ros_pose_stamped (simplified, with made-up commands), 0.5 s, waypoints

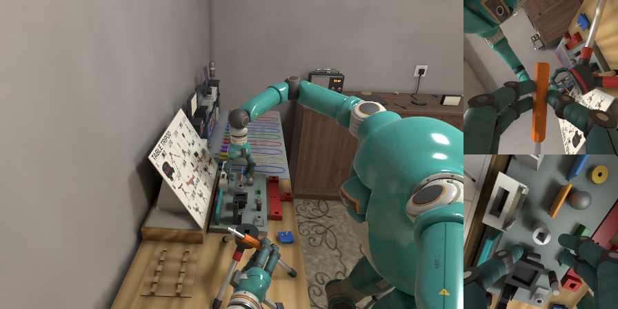R 492 -261 117, -4 -3 -100, -87 -50 5, 42, tips 0 -30 145, 12 29 147, -12 29 146. L 416 223 221, -22 -97 -6, 55 -8 -83, 10, tips 0 14 144, 12 -14 146, -12 -14 147. Base. Camera 453 751 747, 6 -88 -47, -100 -8 1
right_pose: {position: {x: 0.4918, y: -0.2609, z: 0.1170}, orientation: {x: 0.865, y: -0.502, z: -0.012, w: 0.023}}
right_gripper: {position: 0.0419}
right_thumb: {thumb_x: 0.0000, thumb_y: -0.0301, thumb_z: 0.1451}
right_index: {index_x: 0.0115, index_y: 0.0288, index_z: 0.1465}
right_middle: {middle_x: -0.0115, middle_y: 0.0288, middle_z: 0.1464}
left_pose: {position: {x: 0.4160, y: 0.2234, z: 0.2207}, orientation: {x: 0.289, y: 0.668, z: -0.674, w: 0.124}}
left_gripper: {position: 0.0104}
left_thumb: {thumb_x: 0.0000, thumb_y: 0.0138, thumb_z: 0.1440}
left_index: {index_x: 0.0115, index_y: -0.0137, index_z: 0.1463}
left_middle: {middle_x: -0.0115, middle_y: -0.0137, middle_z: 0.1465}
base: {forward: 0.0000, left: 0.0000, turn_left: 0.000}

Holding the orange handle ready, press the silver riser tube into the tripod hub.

right_pose: {position: {x: 0.4917, y: -0.2609, z: 0.1170}, orientation: {x: 0.865, y: -0.502, z: -0.012, w: 0.023}}
right_gripper: {position: 0.0424}
right_thumb: {thumb_x: 0.0000, thumb_y: -0.0304, thumb_z: 0.1452}
right_index: {index_x: 0.0115, index_y: 0.0292, index_z: 0.1466}
right_middle: {middle_x: -0.0115, middle_y: 0.0292, middle_z: 0.1465}
left_pose: {position: {x: 0.3644, y: 0.2552, z: 0.2155}, orientation: {x: 0.196, y: 0.642, z: -0.741, w: 0.024}}
left_gripper: {position: 0.0000}
left_thumb: {thumb_x: 0.0000, thumb_y: -0.0163, thumb_z: 0.1259}
left_index: {index_x: 0.0115, index_y: 0.0141, index_z: 0.1313}
left_middle: {middle_x: -0.0115, middle_y: 0.0152, middle_z: 0.1306}
base: {forward: 0.0000, left: -0.0001, turn_left: 0.000}
